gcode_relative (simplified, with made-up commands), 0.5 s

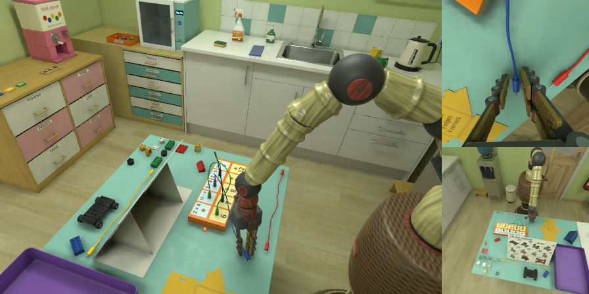R 556 120 24, -12 13 -98, -75 -66 1, 24. Base. Camera 486 689 887, 25 -76 -60, -93 -36 6

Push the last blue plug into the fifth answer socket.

G91 G1 X0.3 Y-0.1 Z-0.3 A0.0 B0.0 C0.0 S0.2
